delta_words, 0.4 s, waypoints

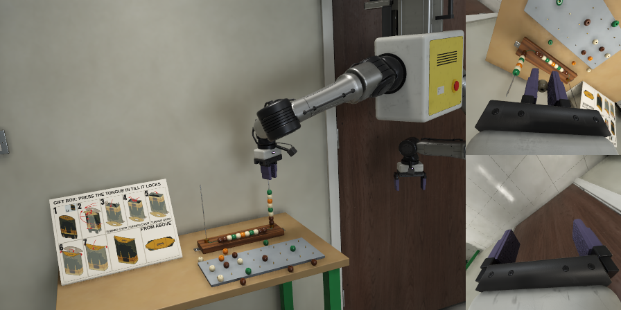R 692 653 1823, 0 100 0, -99 0 14, 94. L 90 474 1576, 0 100 0, -71 0 -71, 19. Base. Camera 1503, -2 24 97, 100 9 0

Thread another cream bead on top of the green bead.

R right 0 L right 9 up 30 away 78 ccw 4 close 3 B500500499
